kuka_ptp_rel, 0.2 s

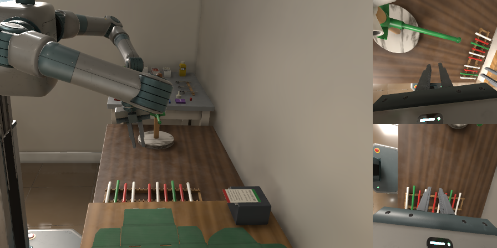R joints 79 21 -107 126 57 -77 21, 445 -10 179, 18 11 -98, 98 0 18, 25. L joints 81 64 -112 130 69 -52 91, 441 248 178, 9 -31 -95, 35 -88 32, 25. Torso joints 800. Base. Camera 439 -1296 803, 14 92 -38, 99 -12 8

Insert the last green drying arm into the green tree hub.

R: PTP_REL {A1 -2.55, A2 7.51, A3 -2.09, A4 3.38, A5 -1.42, A6 3.98, A7 -2.64}
L: PTP_REL {A1 1.61, A2 -11.41, A3 -0.77, A4 -6.24, A5 7.15, A6 -2.89, A7 -13.04}
